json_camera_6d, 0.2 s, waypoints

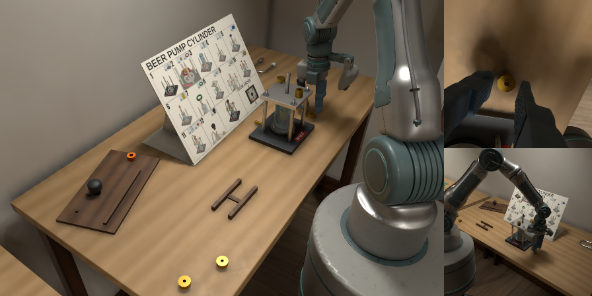R 296 -125 1208, 11 82 56, 81 26 -53, 32. Base. Camera 695, 0 -78 -62
{"arm": {"position": [0.296, -0.125, 1.208], "rotation": [0.582, -0.504, 0.638, 0.806, 0.256, -0.534], "gripper": 0.032}, "base": [0.000, 0.000, 0.000]}

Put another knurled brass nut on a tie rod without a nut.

{"arm": {"position": [0.296, -0.113, 1.219], "rotation": [0.546, -0.518, 0.658, 0.830, 0.233, -0.506], "gripper": 0.032}, "base": [0.000, 0.000, 0.000]}
